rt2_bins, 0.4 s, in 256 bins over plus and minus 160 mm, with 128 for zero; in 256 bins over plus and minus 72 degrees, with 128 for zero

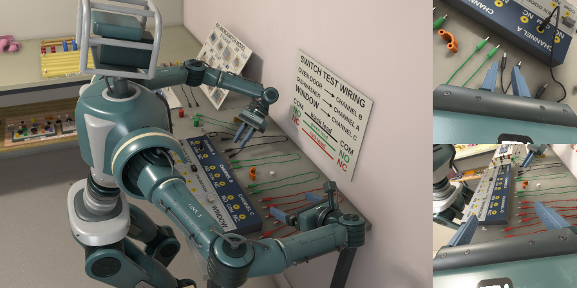R 404 -327 991, -16 92 -36, 98 17 0, 110. L 461 147 875, -67 -25 -70, -35 94 0, 27. Base. Camera -98 -1016 1750, 31 76 -57, 93 -35 3

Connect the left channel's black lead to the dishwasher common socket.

0 128 128 128 128 128 128 0 119 124 116 128 128 129 193 128 128 128
